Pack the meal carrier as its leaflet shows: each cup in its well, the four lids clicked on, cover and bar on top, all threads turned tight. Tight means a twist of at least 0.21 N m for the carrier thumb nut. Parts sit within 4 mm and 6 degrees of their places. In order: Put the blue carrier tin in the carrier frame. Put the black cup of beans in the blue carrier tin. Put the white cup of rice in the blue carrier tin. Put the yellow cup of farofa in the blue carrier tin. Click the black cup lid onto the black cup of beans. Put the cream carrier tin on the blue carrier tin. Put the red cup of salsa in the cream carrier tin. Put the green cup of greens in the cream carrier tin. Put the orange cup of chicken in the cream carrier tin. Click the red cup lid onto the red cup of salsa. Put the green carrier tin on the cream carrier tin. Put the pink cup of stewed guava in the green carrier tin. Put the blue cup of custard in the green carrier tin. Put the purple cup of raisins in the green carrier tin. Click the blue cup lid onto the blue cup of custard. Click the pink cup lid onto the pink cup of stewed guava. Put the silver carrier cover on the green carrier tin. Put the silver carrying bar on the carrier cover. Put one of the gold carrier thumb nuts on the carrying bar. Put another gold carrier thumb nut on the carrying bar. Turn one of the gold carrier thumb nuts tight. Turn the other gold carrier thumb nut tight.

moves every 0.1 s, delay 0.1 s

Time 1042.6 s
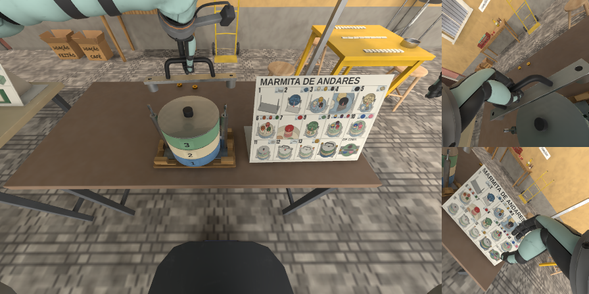C555 R601547306500600500483500599042t513512605i517566605m503567605e628532219 L478555349500600500533500406000t512458602i518459604m504463604e417515294 E500543

hold
Lt505480489
hold
hold
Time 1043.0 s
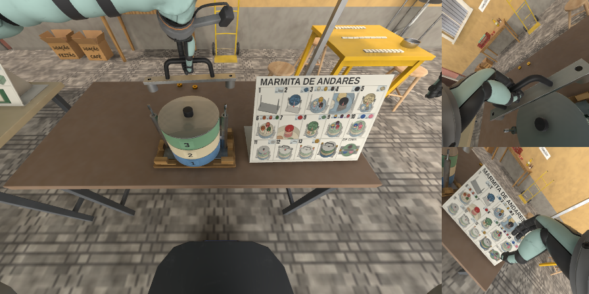C555 R601547306500600500483500599042t513512605i517566605m503567605e629532219 L477555349500600500533500406000t512458602i518459604m504463604e417515294 E500543

L499498496
L498499493500501500500
L496500489500502500500
L494500485500502500500
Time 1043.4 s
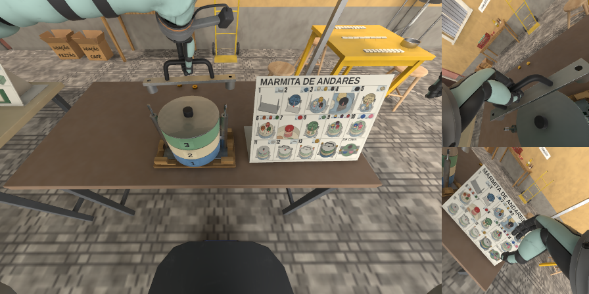C555 R601547306500600500483500599042t513512605i517566605m503567605e628532219 L477555347500600500532500405000t512458602i518459604m504463604e416515293 E500543

L493501481499503500500
L493502479499503500500
L494503483499502499500
L495504488499502499500
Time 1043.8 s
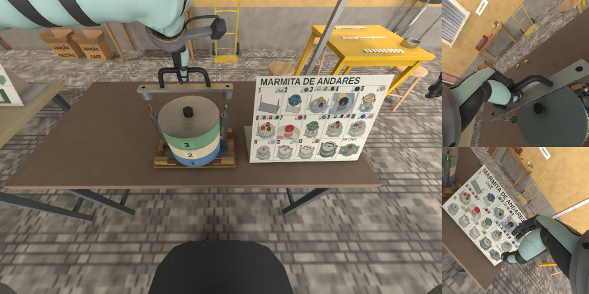C555 R601547306500600500483500599042t513512605i517566605m503567605e629532219 L475557339500600500528500404000t512458602i518459604m504463604e411514291 E500543

L497505493
L498503496
L499501498
hold
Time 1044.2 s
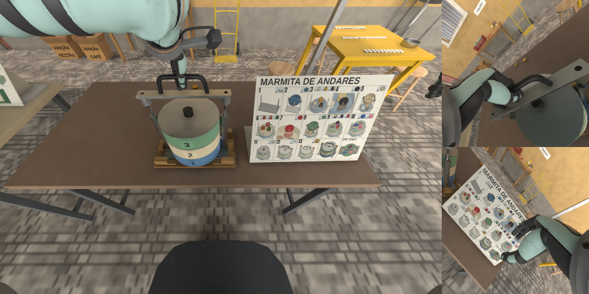C555 R601547306500600500483500599042t513512605i517566605m503567605e629532219 L474559337500600499527499404000t512458602i518459604m504463604e409515290 E500543

hold
hold
Lm501511492
L498499499
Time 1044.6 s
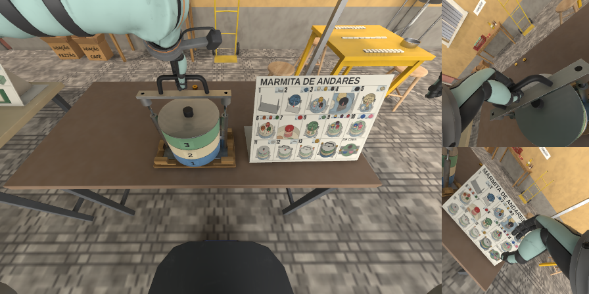C555 R601547306500600500483500599042t513512605i517566605m503567605e629532219 L474559337500600499527499404000t512458602i518459604m504463604e409515290 E500543

L498500498500501501500
L499501498
L499503499500501500500
L499506499
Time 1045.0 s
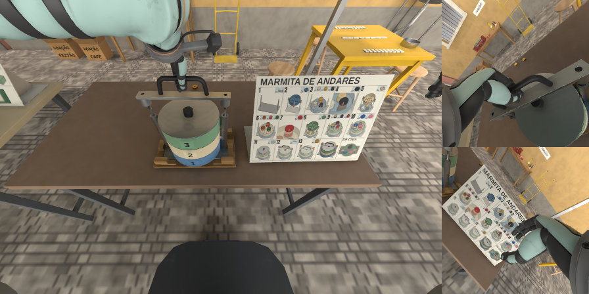C555 R601547306500600500483500599042t513512605i517566605m503567605e629532219 L474560337500600498526499403000t512458602i518459604m504463603e408515290 E500543

L499507499
L499507499
L499505498
L499503498
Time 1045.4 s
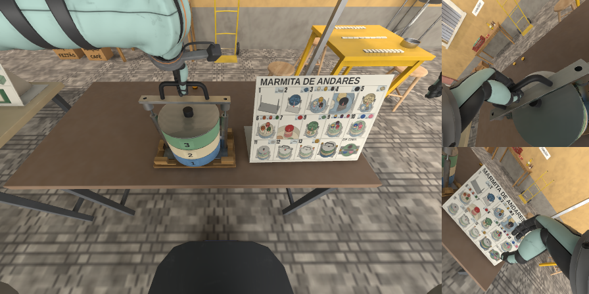C555 R601547306500600500483500599042t513512605i517566605m503567605e629532219 L474564337500600498525499403000t512458602i518459604m504463603e408517291 E500543

L499501499
hold
hold
L498500499
